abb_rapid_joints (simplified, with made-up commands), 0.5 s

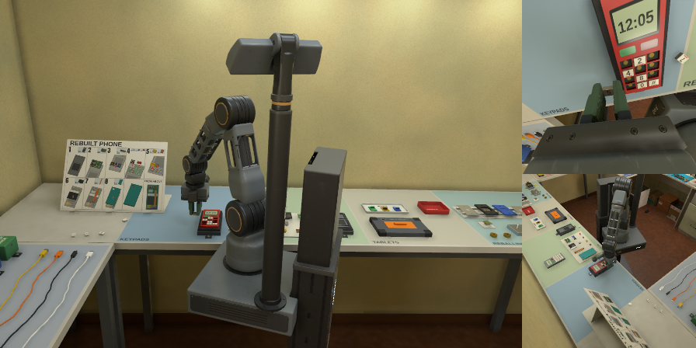R joints 36 9 130 1 40 42, 331 -193 78, 1 0 -100, -98 -20 -1, 16. Torso joints 481. Base. Camera -260 1043 735, 25 -90 -35, -96 -28 4
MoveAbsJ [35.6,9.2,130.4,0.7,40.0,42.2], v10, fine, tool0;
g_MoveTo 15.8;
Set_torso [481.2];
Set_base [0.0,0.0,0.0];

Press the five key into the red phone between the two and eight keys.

MoveAbsJ [44.0,7.7,135.9,-0.2,36.2,27.5], v150, fine, tool0;
g_MoveTo 0.0;
